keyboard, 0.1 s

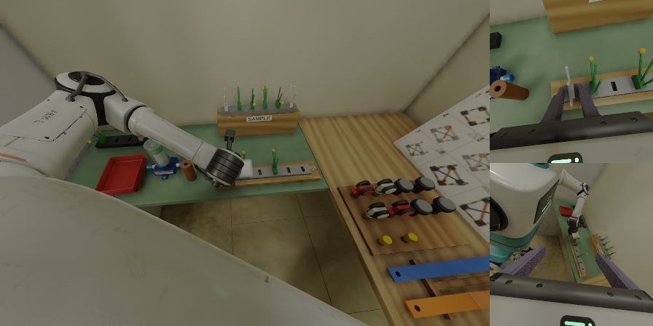R 258 111 26, -66 57 49, 30 -39 87, 128. L -52 482 341, -5 84 54, 100 0 9, 34. Base. Head 24 51. Camera 527, 0 78 62, 100 0 0

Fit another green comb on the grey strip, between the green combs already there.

L> a1 r13 w9
